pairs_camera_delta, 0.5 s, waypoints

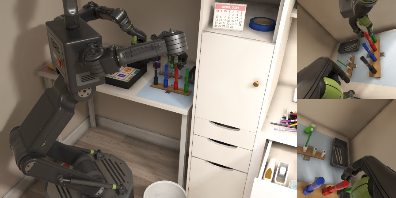R 147 -164 1828, 0 84 54, 76 -35 54, 22, tips 15 28 124, 23 65 125, 7 65 126, -10 40 66, -22 39 59. L -48 -262 1883, 1 84 54, -98 10 -14, 8, tips 15 -30 125, 16 -63 126, 6 -43 74, -10 -40 66, -22 -39 59. Base. Camera 1006, 0 -84 -55

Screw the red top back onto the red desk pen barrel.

R: position x=+1 y=+1 z=+1 rotation rx=+0.4 ry=-22.1 rz=-13.9 grip=+1 thumb thumb_x=+0 thumb_y=+1 thumb_z=+0 middle middle_x=+0 middle_y=+0 middle_z=+0 ring ring_x=+0 ring_y=+0 ring_z=+0 little little_x=+0 little_y=+0 little_z=+0 | L: position x=+0 y=+0 z=+0 grip=-1 index index_x=+0 index_y=+0 index_z=+0 middle middle_x=+0 middle_y=+0 middle_z=-1 ring ring_x=+0 ring_y=+0 ring_z=+0 little little_x=+0 little_y=+0 little_z=+0 | base forward=+0 left=+0 turn_left=+0.0
